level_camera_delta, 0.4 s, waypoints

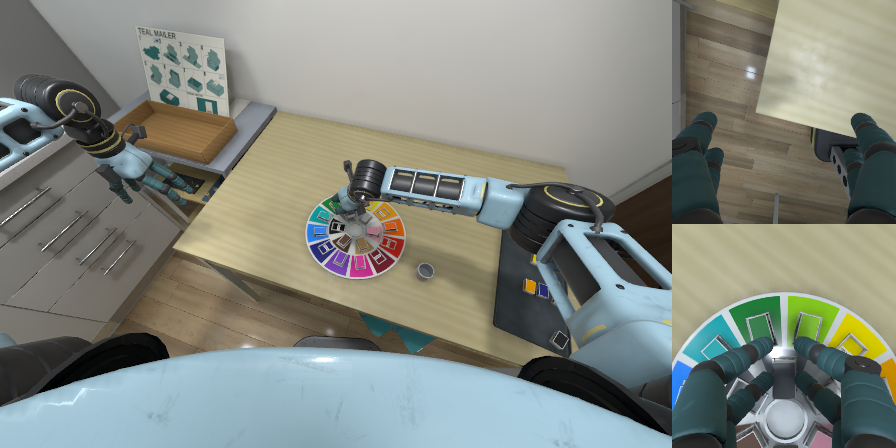R 38 551 410, -14 91 40, 95 0 32, 17, tips 19 -17 131, 19 16 131, -19 17 131, -19 -17 131. L -422 416 339, 0 100 0, 100 0 -5, 112, tips 19 66 131, 19 -66 131, -19 -66 131, -19 66 131. Base. Camera 611, 0 85 52, 100 0 0

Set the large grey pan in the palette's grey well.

R501503500500500500501i500500500m500493498r500507497 L500500500 B500500500
